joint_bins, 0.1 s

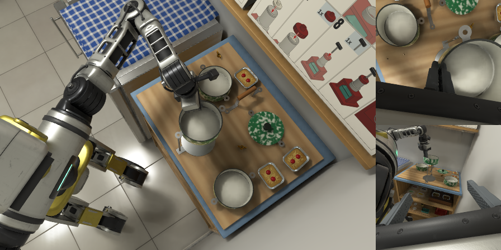R joints -27 34 83 139 -31 91 -54, 180 -270 313, 41 90 -14, 87 -33 37, 110. L joints 118 89 -98 131 -93 99 69, 343 370 206, 27 14 -95, 47 -88 0, 4. Torso joints 413. Base. Camera 451 24 1055, -12 29 -95, 92 38 0

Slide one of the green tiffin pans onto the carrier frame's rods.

128 128 128 128 128 128 128 255 124 130 126 130 124 124 129 0 128 128 128 128
